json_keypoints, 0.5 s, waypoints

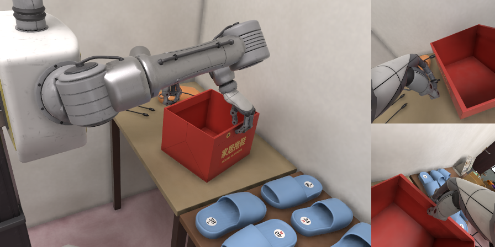R 681 -110 964, 0 0 -100, 36 -93 0, 4, tips 17 39 134, 25 60 136, 6 58 134, -11 55 132. L 562 156 953, 7 -28 -96, -97 -25 0, 0, tips 18 -39 121, 20 -62 123, 7 -49 68, -11 -46 60. Base. Camera -97 -794 1619, 51 66 -55, 82 -56 9
{"right": {"points": [680.6, -109.9, 1083.9, 676.6, -98.4, 963.9, 685.3, -121.1, 963.9], "thumb": [16.6, 38.7, 134.3], "index": [25.5, 60.2, 136.1], "middle": [6.4, 58.1, 134.3], "ring": [-10.8, 54.7, 131.5]}, "left": {"points": [553.7, 190.1, 1067.9, 552.8, 153.6, 953.2, 572.2, 158.5, 953.2], "thumb": [17.9, -39.5, 121.3], "index": [20.0, -61.6, 123.0], "middle": [7.2, -48.7, 67.7], "ring": [-10.7, -46.4, 59.9]}, "base": [0.0, 0.0, 0.000]}

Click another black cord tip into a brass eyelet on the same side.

{"right": {"points": [680.5, -109.8, 1083.7, 677.4, -100.4, 963.7, 684.6, -119.1, 963.7], "thumb": [16.6, 55.1, 129.1], "index": [22.5, 47.7, 131.4], "middle": [5.8, 54.6, 132.4], "ring": [-10.8, 50.8, 129.6]}, "left": {"points": [553.6, 185.1, 1069.6, 552.8, 149.6, 954.6, 572.1, 154.6, 954.6], "thumb": [19.7, -61.3, 111.7], "index": [22.9, -41.3, 110.4], "middle": [7.2, -47.9, 68.3], "ring": [-10.6, -46.2, 60.2]}, "base": [-0.1, -0.1, 0.000]}
